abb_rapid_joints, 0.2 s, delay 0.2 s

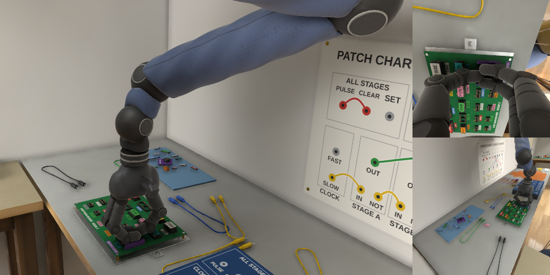R joints 73 66 -115 134 -64 -33 16, 386 -343 26, 0 0 -100, -73 69 0, 0, tips 0 -9 157, 15 6 157, -15 6 158. Torso joints 839. Camera -346 -635 507, 94 18 -30, 20 -98 4
MoveAbsJ [72.6,65.8,-114.6,134.4,-63.7,-32.7,15.8], vmax, fine, tool0;
g_MoveTo 0.0;
Set_thumb [0.0,-9.5,157.3];
Set_index [15.2,5.5,157.2];
Set_middle [-15.2,5.5,157.6];
Set_torso [839.2];

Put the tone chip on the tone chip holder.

MoveAbsJ [74.2,65.9,-115.5,135.3,-64.4,-32.5,17.0], vmax, fine, tool0;
g_MoveTo 10.2;
Set_thumb [0.0,-18.7,158.5];
Set_index [15.2,16.5,160.3];
Set_middle [-15.2,17.1,160.0];
